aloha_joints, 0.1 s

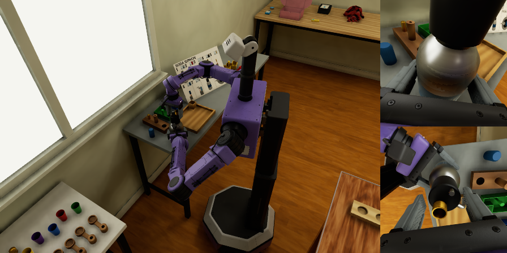R joints 85 30 105 106 -44 -129 -136, 446 -56 232, -1 0 -100, 98 -20 -1, 71. L joints 53 45 92 117 9 18 40, 446 -54 98, 41 -84 -36, -90 -44 0, 89. Torso joints 768. Base. Camera -34 1070 1253, 24 -69 -68, -96 -29 -5
[0.921, 0.781, 1.597, 2.042, 0.161, 0.322, 0.690, 0.94, 1.480, 0.519, 1.828, 1.847, -0.775, -2.251, -2.381, 0.75, 0.768, 0.000, 0.000, 0.000]

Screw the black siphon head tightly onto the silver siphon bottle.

[0.917, 0.784, 1.602, 2.046, 0.157, 0.320, 0.692, 0.86, 1.404, 0.520, 1.834, 1.858, -0.858, -2.234, -2.472, 0.75, 0.768, 0.000, 0.000, 0.000]
